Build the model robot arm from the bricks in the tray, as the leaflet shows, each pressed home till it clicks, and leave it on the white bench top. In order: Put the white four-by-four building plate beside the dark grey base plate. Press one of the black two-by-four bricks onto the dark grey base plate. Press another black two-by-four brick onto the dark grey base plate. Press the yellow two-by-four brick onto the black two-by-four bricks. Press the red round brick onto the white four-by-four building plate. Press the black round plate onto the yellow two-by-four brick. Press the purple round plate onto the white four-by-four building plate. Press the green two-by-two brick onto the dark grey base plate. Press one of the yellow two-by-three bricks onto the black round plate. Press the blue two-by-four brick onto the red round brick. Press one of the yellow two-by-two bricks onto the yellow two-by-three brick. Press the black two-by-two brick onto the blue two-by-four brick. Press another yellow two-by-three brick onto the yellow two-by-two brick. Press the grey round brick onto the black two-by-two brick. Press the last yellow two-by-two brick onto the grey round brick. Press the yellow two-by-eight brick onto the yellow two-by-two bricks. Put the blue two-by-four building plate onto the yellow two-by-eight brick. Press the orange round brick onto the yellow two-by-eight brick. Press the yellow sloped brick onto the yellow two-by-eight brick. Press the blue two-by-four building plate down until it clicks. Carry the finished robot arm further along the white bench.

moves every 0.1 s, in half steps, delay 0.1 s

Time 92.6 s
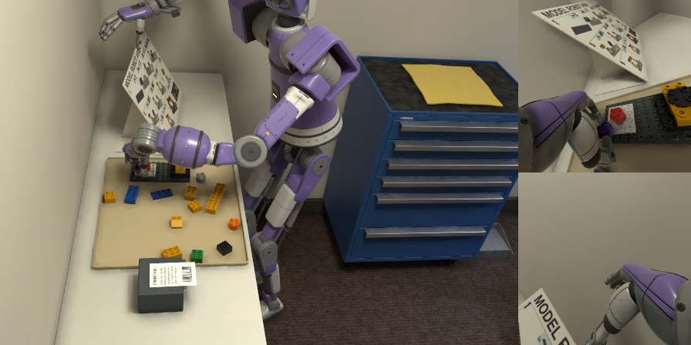C538 R410698654465592482418461458096t515488623i521606624m504606625r487607622e473649743 L434773586499600500551500414014t517474606i517433608m506457565r490458558e517729561

L544504508499534498500
L543512507502536499500
L539520507502534499500
L532524507499526498500
L522524504499518498500
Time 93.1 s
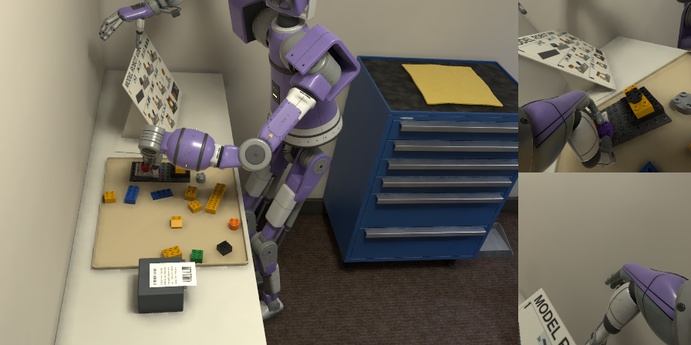C538 R410698654465592482418461458096t515488623i521606624m504606625r487607622e473649743 L446775588499600500520500402014t517474606i517433608m506457565r490458558e520730559

L511522502500510500500
L506518501502504499500
L503510501
L500504500
hold
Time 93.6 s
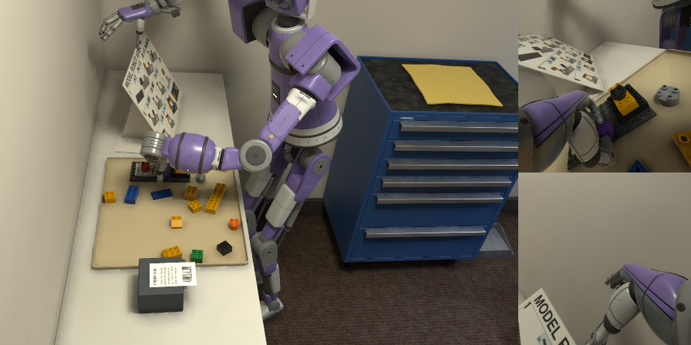C538 R410698654465592482418461458096t515488623i521606624m504606625r487607622e473649743 L450780589500600500511500401014t517474606i517433608m506457565r490458558e521731560

hold
L496502501501502494500
L491506501505502489500
L492506503
L496506501
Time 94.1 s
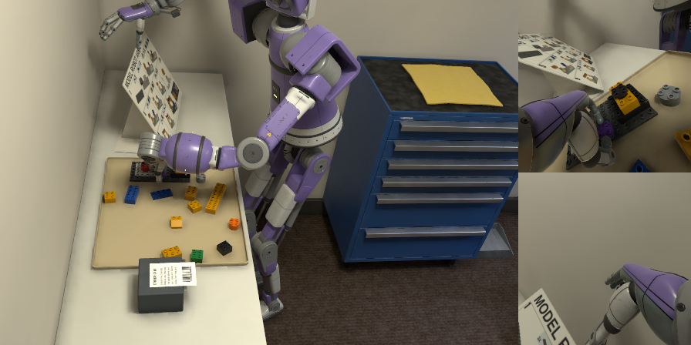C538 R410698654465592482418461458096t515488623i521606624m504606625r487607622e473649743 L449781589504600502510502400014t517474606i517433608m506457565r489458558e518730562

L499508498
L499508498
hold
hold
hold
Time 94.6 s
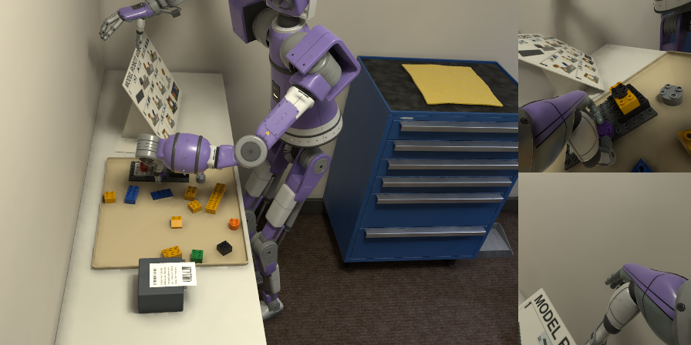C538 R411698654465592482418461458096t515488623i521606624m504606625r487607622e473649743 L448781589504600503510503401014t517474606i517433608m506457565r489458557e517729562

L497506495499502498500
L496506493
hold
hold
hold
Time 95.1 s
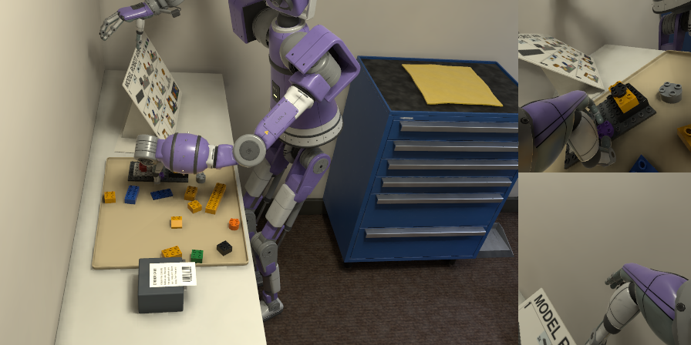C538 R410698654465592482418461458096t515488623i521606624m504606625r487607622e473649743 L448781589504600503509502400014t517474606i517432608m506457565r489458557e516729563

hold
hold
L497504499
L494506502499498498500
L493504500
L494504499499498498500
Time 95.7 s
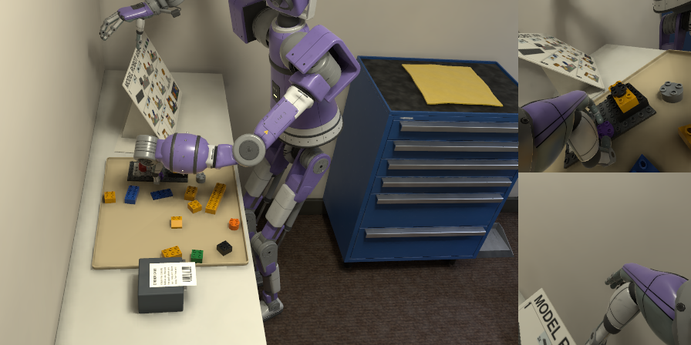C538 R411698654465592482418461458096t515488623i521606624m504606625r487607622e473649743 L447781589504600503509503400014t517474606i517432608m506457565r489458557e516729563

L498504497
L504504495
L507504496
L507504500
L505504504
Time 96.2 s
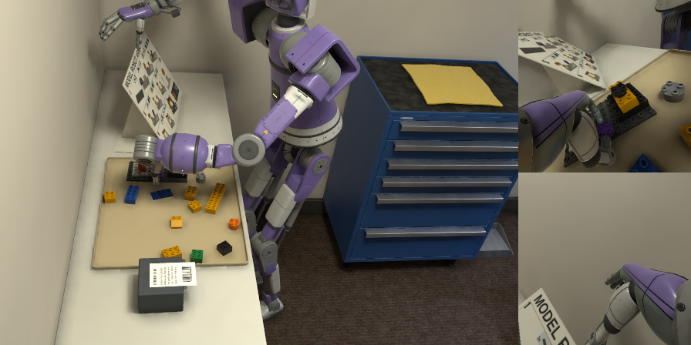C538 R410698654465592482418461458096t515488623i521606624m504606625r487607622e473649743 L447781588505600503510502401014t517474606i517432608m506457565r489458557e516729563

L502504506
L497504507
L495504503
L497504499500500500500
L499504496
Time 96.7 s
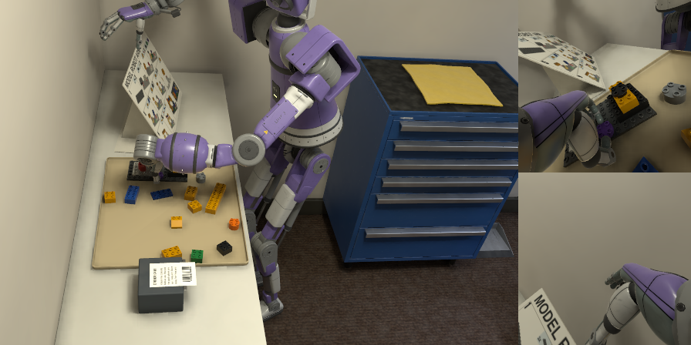C538 R411698654465592482418461458096t515488623i521606624m504606625r487607622e473649743 L447781589505600503510502401014t517474606i517432608m506457565r489458557e516729563

L502504496
hold
Lt499499500i501506498m500499500r500499500
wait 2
L497506499
L493506500
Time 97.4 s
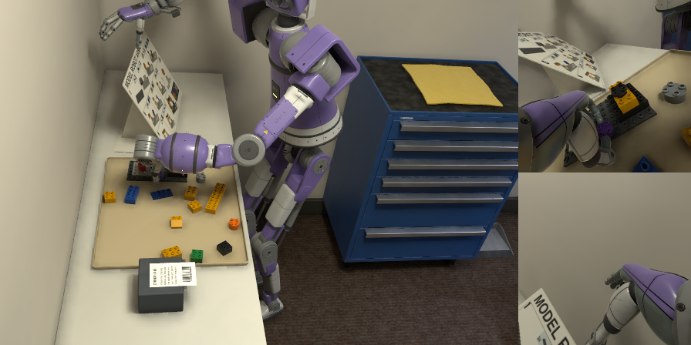C538 R410698654465592482418461458096t515488623i521606624m504606625r487607622e473649743 L447781589505600503510503401015t517474606i517432608m506456565r489458557e516729563

L490504500
hold
L499504496
L505504494
L507506496
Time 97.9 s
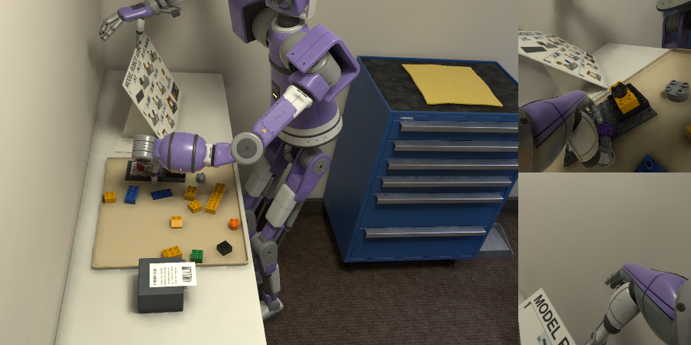C538 R410698654465592482418461458096t515488623i521606624m504606625r487607622e473649743 L446781589504600503510503401015t517474606i517433608m506456565r489458557e514728564

L507506500
L505506504
L502504506
L499504506
L497504502
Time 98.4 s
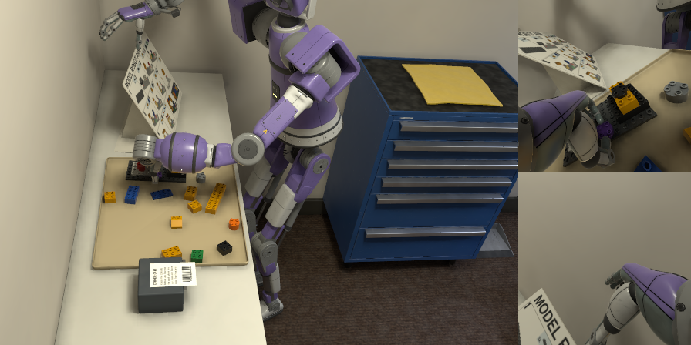C538 R410698654465592482418461458096t515488623i521606624m504606625r487607622e473649743 L446781589505600503510502401015t516475607i517433608m506456565r489457557e515729563

L499506498
L501506497
L502506496
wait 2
L502500496
L501496497
L497496499500498500500t501498499i501505498
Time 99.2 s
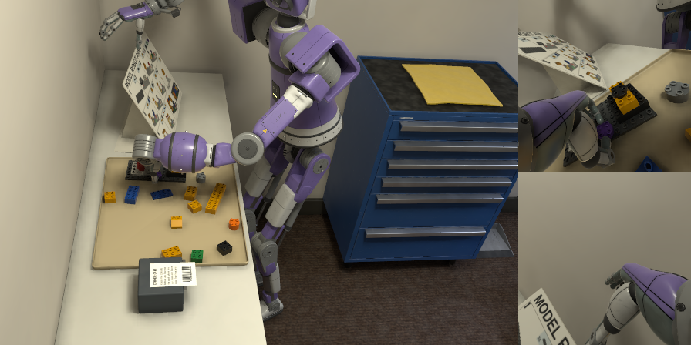C538 R410698654465592482418461458096t515488623i521606624m504606625r487607622e473649743 L446781589505600503510502401015t516474607i517433608m506456565r489457557e515728564

L494498502
L494506502
L494510502
L496510501
L496508498
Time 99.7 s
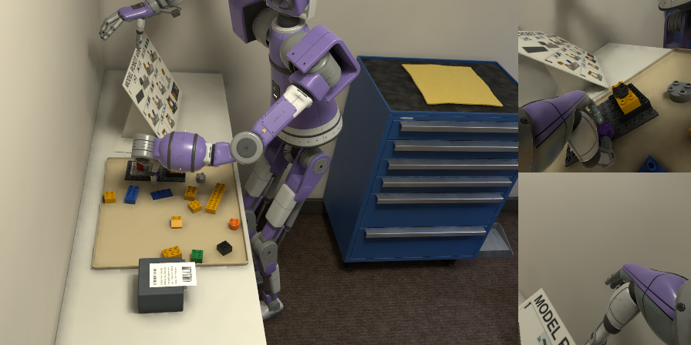C538 R411697654465592482418461458096t515488623i521606624m504606625r487607622e473649743 L445781589504600503511503401015t517475607i518433607m506456565r489458557e514728564

L499508496
L504508495
L507508496
L509508499
L509508503
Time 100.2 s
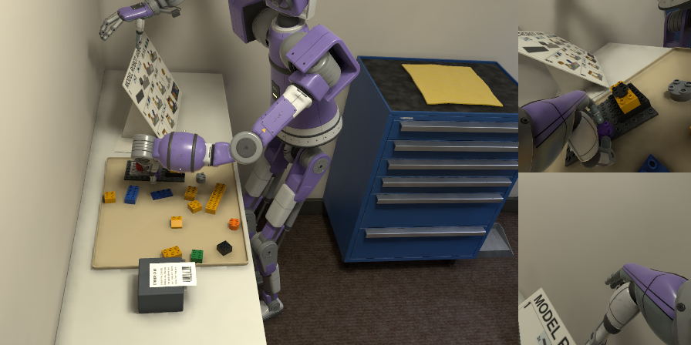C538 R410698654465592482418461458096t515488623i521606624m504606625r487607622e473649743 L445781589504600503511503401015t517474606i517433607m506456565r489458557e514728564

L504508507
L499508506
L495508503
L497508499
L502508496
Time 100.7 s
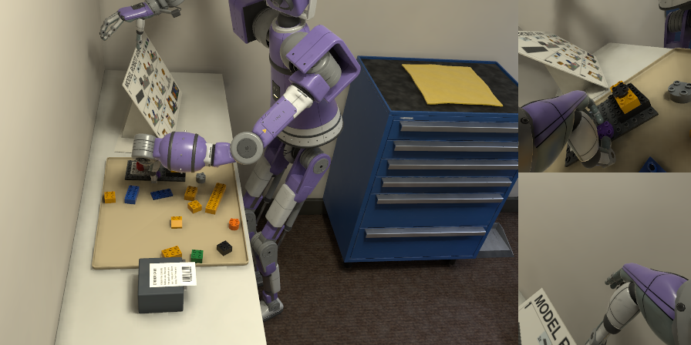C538 R411698654465592482418461458096t515488623i521606624m504606625r487607622e473649743 L445781590504600503511503401015t517474607i518433607m506456565r489458557e514728564

hold
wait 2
L501508497t501493498i501509497m500500501r500500501
L499508498t502487495i503515493
L499514498t502482492i503519490m500500499
L501518497r500499499
